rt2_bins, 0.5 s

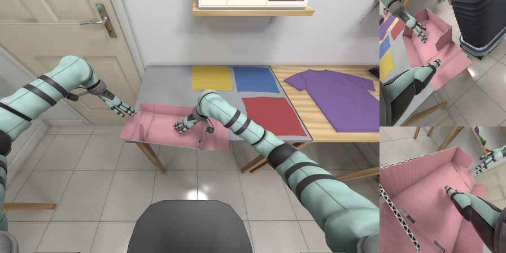R 492 -15 771, 7 -23 -97, 16 96 -22, 25, tips 47 87 63, 23 121 81, 4 129 85. L 548 348 829, -1 39 -92, -1 92 39, 25, tips 47 -87 62, 23 -120 81, 4 -128 86. Base. Head 0 45. Camera 180 1 1280, 54 0 -84, 0 -100 0

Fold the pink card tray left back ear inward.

0 128 128 128 128 128 128 221 128 128 128 128 128 128 128 126 128 189 138 122 124 126 152 176 128 128 128 128 128 128 128 128 128 128 128 128 128 128
